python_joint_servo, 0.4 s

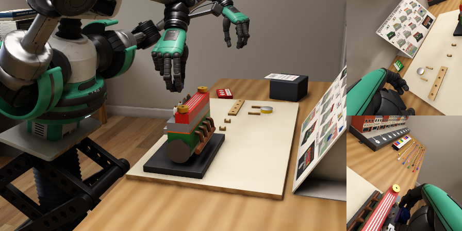R joints 153 10 -112 98 123 -111 159, 429 -46 1009, 2 0 -100, 4 -100 0, 27, tips 15 25 124, 24 67 125, 5 67 125, -10 42 56, -22 42 51. L joints 141 94 -96 95 107 -87 -25, 458 472 1022, 0 0 -100, -86 51 0, 35, tips 16 -22 124, 23 -72 125, 6 -72 125, -9 -40 66, -21 -39 60. Torso joints 143. Base. Camera 759 -907 1256, -35 87 -34, 93 36 -6
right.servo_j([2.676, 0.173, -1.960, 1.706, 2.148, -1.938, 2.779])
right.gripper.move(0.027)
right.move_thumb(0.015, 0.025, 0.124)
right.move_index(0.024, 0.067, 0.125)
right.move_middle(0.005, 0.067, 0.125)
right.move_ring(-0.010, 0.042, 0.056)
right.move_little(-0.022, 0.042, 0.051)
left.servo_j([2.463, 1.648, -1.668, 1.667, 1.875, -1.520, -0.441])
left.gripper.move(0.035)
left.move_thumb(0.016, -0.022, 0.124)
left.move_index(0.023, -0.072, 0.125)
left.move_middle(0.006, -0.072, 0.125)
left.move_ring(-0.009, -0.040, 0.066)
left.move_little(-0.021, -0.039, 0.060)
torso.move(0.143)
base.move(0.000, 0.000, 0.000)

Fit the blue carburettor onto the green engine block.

right.servo_j([2.603, 0.144, -1.989, 1.860, 2.161, -1.806, 2.970])
right.gripper.move(0.012)
right.move_thumb(0.018, 0.060, 0.110)
right.move_index(0.022, 0.049, 0.119)
right.move_middle(0.005, 0.048, 0.117)
right.move_ring(-0.010, 0.044, 0.056)
right.move_little(-0.021, 0.042, 0.050)
left.servo_j([2.463, 1.649, -1.667, 1.669, 1.874, -1.520, -0.441])
left.move_ring(-0.010, -0.040, 0.066)
